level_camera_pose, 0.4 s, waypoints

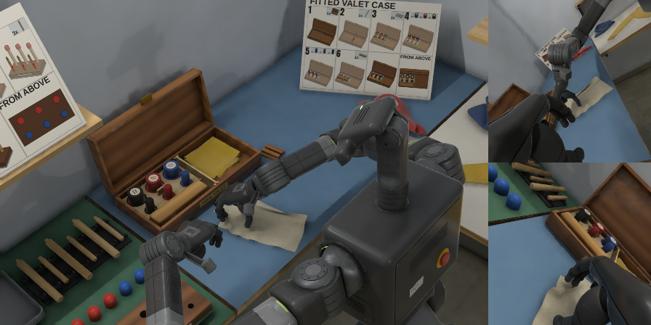R -93 1465 1309, -1 100 2, -90 -2 43, 54, tips 15 12 125, 24 81 125, 6 81 125, -10 40 66, -21 39 59. L -147 1344 1099, 12 97 23, -45 26 -85, 40, tips 15 -19 124, 23 -74 125, 6 -74 125, -10 -40 66, -22 -39 60. Base. Camera 1496, -3 69 72, 100 5 0
R477866577499600502410498543054t500500500i500500500m500500500r500500500l500500500 L463836525512597523455526415040t500500500i500500500m500500500r500500500l500500500 B500500500

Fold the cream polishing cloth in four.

R476869576499600502410498543054t500501500 L463836525512597523455526415041i501500500m499500500
